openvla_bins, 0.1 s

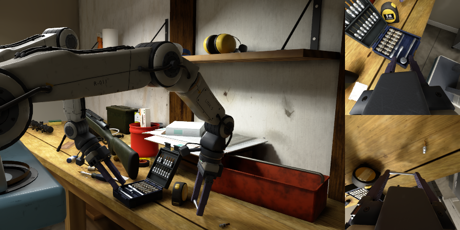R 72 260 851, -24 96 16, 12 19 -98, 71. L -183 233 997, 63 76 -13, -35 14 -93, 35. Camera 426, 1 -99 -15

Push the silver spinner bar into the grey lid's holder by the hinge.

119 116 130 142 128 119 194 128 128 128 128 128 128 112
